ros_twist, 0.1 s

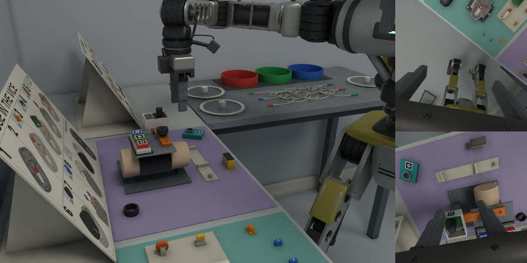R 367 -385 163, 0 0 -100, 40 92 0, 55. L 382 130 391, 0 0 -100, 0 -100 0, 110. Base. Camera 888 267 454, -61 -68 -41, -74 67 -1

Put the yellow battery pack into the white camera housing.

right_twist: {linear: {x: -0.096, y: 0.133, z: -0.121}, angular: {x: 0.00, y: 0.00, z: 0.00}}
right_gripper: {position: 0.055}
left_twist: {linear: {x: 0.000, y: 0.000, z: 0.000}, angular: {x: 0.00, y: 0.00, z: 0.00}}
left_gripper: {position: 0.110}
cmd_vel: {linear: {x: 0.000, y: 0.000}, angular: {z: 0.00}}
